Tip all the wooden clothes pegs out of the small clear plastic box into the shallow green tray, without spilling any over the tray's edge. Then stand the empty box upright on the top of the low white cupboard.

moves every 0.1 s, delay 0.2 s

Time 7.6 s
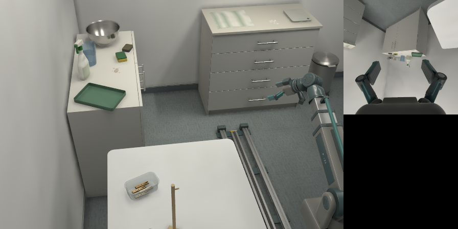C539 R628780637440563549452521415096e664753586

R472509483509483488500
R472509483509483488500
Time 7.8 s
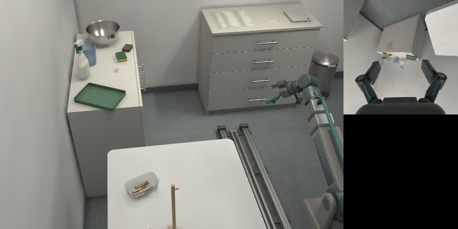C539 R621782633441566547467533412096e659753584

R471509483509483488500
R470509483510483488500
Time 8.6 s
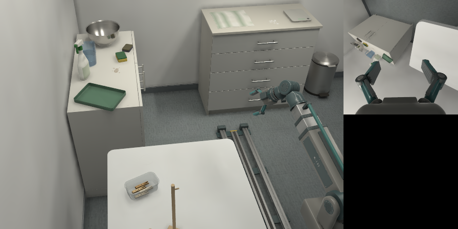C539 R599789621443573537519556419096e641756578

R469509482509481490500
R468509482509481490500
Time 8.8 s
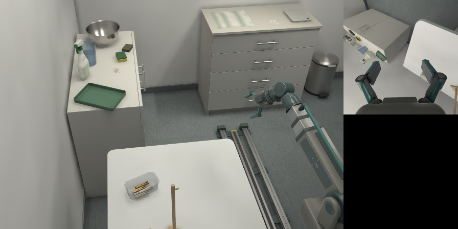C539 R595790618443574535529558424096e636756576

R468509481509481491500
R469509481509481491500
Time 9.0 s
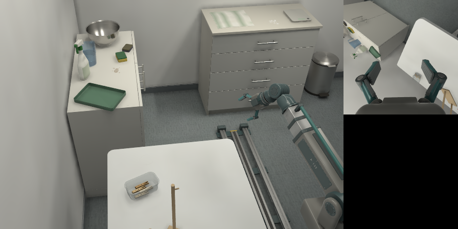C539 R589792615444576533541560431096e630757575

R468509481508480492500
R468509482508480492500
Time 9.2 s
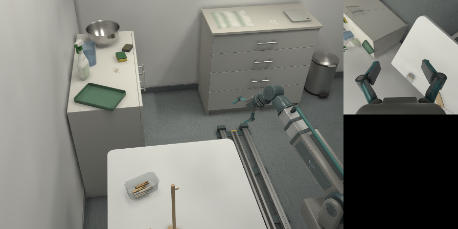C539 R582794610445578530555561443096e625757573

R468509482508480492500
R468509481508480492500
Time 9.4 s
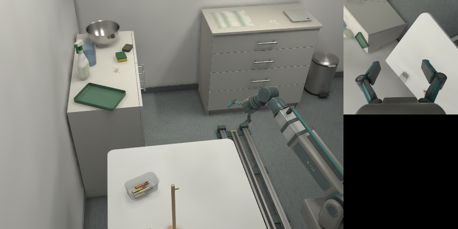C539 R576795607446579527565560454096e620758572

R468509481508480492500
R468509481508480492500
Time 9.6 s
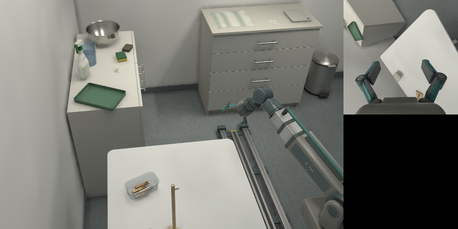C539 R570797604447581525573559466096e615759571

R468509481508480493500
R468509481508480494500
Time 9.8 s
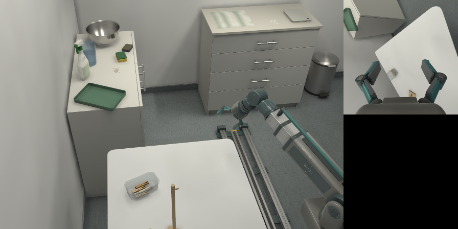C539 R565798601448582523578557475096e609759569

R468508481508479494500
R468508481508479494500
